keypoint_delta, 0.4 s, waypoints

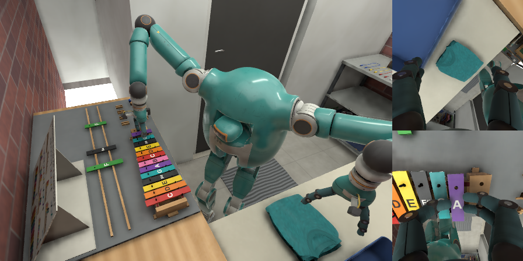R -206 747 835, -1 100 -1, -43 0 90, 19, tips 0 -19 130, 12 17 131, -12 17 131. L 427 566 339, 0 100 0, -85 0 53, 126, tips 0 75 145, 12 -74 147, -12 -74 147. Base. Camera 1646, 5 65 76, 100 -8 0

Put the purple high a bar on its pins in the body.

R500509500494499513506499486t500500500i500499500m500499500 L500500500500500500500500500 B500500500
